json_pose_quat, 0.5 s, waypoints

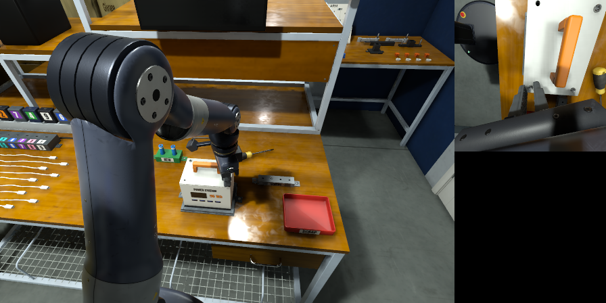R 460 -110 151, -1 -1 -100, 93 38 -1, 15. Base. Camera -9 -187 710, 72 11 -68, 13 -99 -3
{"arm": {"position": [0.460, -0.110, 0.151], "rotation": [0.001, -0.559, -0.829, 0.005], "gripper": 0.015}, "base": [0.000, 0.000, 0.000]}

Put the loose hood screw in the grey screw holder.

{"arm": {"rotation": [0.000, -0.928, -0.372, 0.006]}}
